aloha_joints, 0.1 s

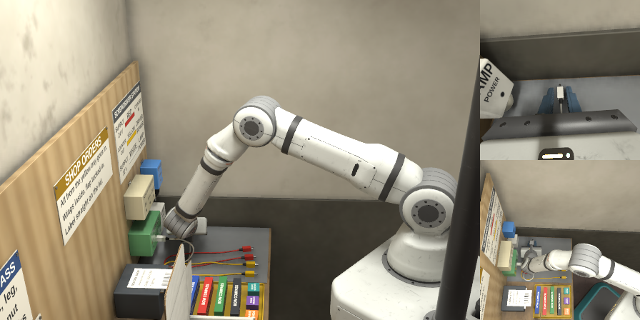R joints -25 65 85 -85 50 -38, 724 116 17, 55 -59 -59, -72 -69 1, 23. Torso joints 552. Camera -363 964 856, 65 -64 -41, -70 -71 -1
[-0.429, 1.140, 1.486, -1.480, 0.874, -0.669, 0.21, 0.552]

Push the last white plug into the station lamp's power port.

[-0.430, 1.141, 1.480, -1.470, 0.878, -0.674, 0.00, 0.552]
